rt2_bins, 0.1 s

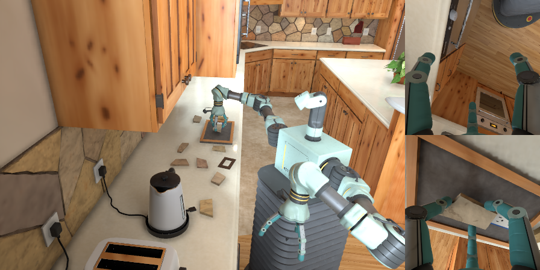R 123 -765 58, 0 -1 -100, -59 -80 1, 65, tips 0 -51 146, 29 17 146, -33 18 146. L 363 318 148, 17 5 -98, -89 -42 -18, 142, tips 0 82 147, 71 -41 147, -71 -41 147. Base. Camera 901 911 891, -33 -83 -44, -93 37 1

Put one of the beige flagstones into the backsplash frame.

0 128 127 128 128 128 128 164 128 128 128 128 128 128 128 128 128 128 128 128 128 128 128 0 128 128 128 128 128 128 128 128 128 128 128 128
